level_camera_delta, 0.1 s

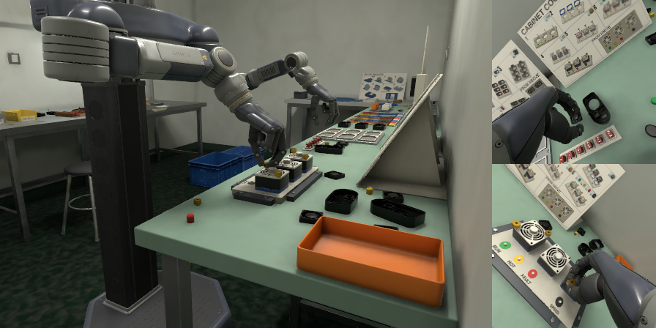R 47 198 765, -1 100 0, 97 1 -25, 6, tips 15 37 123, 24 58 125, 6 58 124, -10 43 56, -22 42 51. L 272 169 1209, 0 100 0, -88 0 47, 22, tips 16 -28 125, 24 -65 125, 6 -65 125, -10 -40 66, -22 -40 59. Base. Camera 267, 0 26 97, 100 0 0

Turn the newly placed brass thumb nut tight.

R501499500499552500494t502511496i498495498m500494498r500500500l500500500 L500500500500500500499t500500500i500500500m500500500r500500499l501500499 B500500500
